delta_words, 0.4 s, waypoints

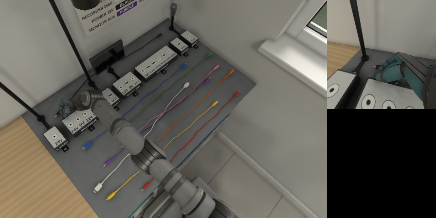R -391 825 368, -47 76 -44, -60 9 79, 4, tips 21 31 104, 13 59 106, 5 36 62. Base. Camera 1655, 4 90 44, 100 -5 0

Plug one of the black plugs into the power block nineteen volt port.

R left 15 up 13 away 10 tipaway 4 cw 9 tipleft 5 open 38t468462494i500500500m500500499 B500500500
